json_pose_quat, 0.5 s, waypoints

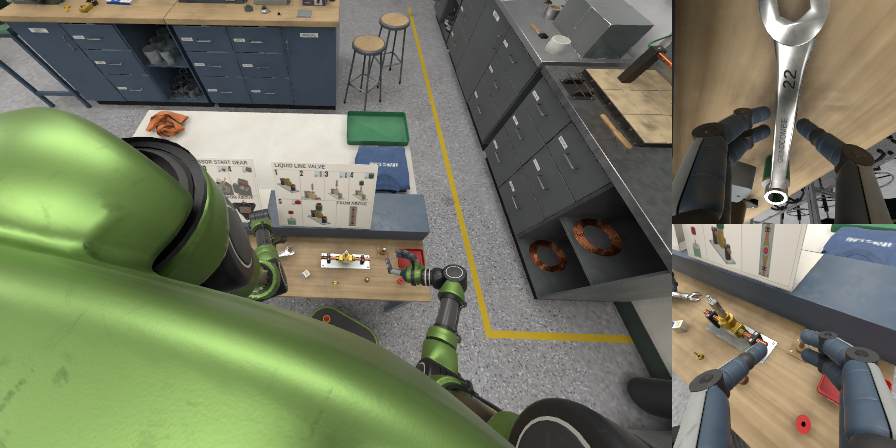R 451 -37 946, 39 72 -57, 88 -48 0, 36, tips 0 -27 146, 12 26 147, -12 26 146. L 233 463 815, -16 11 -98, -62 -79 1, 28, tips 0 22 145, 12 -23 146, -12 -22 146. Base. Head 29 63. Camera 88 31 1818, 40 22 -89, 48 -88 0
{"right": {"position": [0.451, -0.037, 0.946], "rotation": [0.234, -0.763, -0.452, -0.398], "gripper": 0.036, "thumb": [0.000, -0.027, 0.146], "index": [0.012, 0.026, 0.147], "middle": [-0.012, 0.026, 0.146]}, "left": {"position": [0.233, 0.463, 0.815], "rotation": [0.026, -0.940, 0.325, 0.096], "gripper": 0.028, "thumb": [0.000, 0.022, 0.145], "index": [0.012, -0.023, 0.146], "middle": [-0.012, -0.022, 0.146]}, "base": [0.000, 0.000, 0.000], "head": [0.497, 1.101]}

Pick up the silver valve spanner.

{"right": {"thumb": [0.000, -0.027, 0.145]}, "left": {"position": [0.233, 0.463, 0.814], "gripper": 0.019, "thumb": [0.000, 0.021, 0.145], "index": [0.012, -0.016, 0.146], "middle": [-0.012, -0.016, 0.146]}}
